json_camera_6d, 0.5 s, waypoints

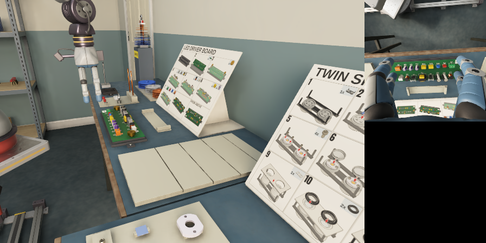R -303 -96 802, 1 93 37, -37 -34 87, 126, tips 18 -73 147, 18 73 146, -18 73 146, -18 -73 146. Base. Camera 339, 0 -93 -37
{"arm": {"position": [-0.303, -0.096, 0.802], "rotation": [-0.930, 0.149, -0.336, -0.367, -0.339, 0.866], "gripper": 0.126, "thumb": [0.018, -0.073, 0.147], "index": [0.018, 0.073, 0.146], "middle": [-0.018, 0.073, 0.146], "ring": [-0.018, -0.073, 0.146]}, "base": [0.000, 0.000, 0.000]}

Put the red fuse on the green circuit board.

{"arm": {"position": [-0.304, -0.081, 0.802], "rotation": [-0.917, 0.154, -0.369, -0.399, -0.339, 0.852], "gripper": 0.126, "thumb": [0.018, -0.074, 0.147], "index": [0.018, 0.074, 0.146], "middle": [-0.018, 0.074, 0.146], "ring": [-0.018, -0.074, 0.147]}, "base": [0.000, 0.000, 0.000]}
